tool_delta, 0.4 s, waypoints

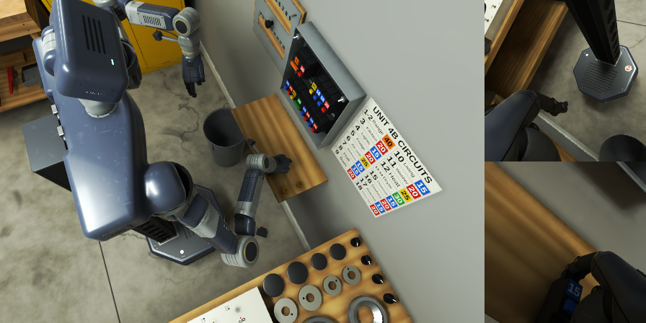R 177 1088 432, 0 100 0, 89 0 46, 68, tips 15 8 125, 24 91 126, 6 91 125, -10 40 63, -21 39 57. L -162 845 699, 4 92 39, 3 -39 92, 96, tips 15 13 123, 24 -101 126, 6 -106 125, -10 -40 66, -22 -39 60. Base. Camera 1989, 3 92 39, 100 -3 0

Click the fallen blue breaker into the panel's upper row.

R501500460479500500485t506562475i498463494m500465490r500500496l500501497 Lt500500500i500496498m500500500r500500500l500500500 B500500500
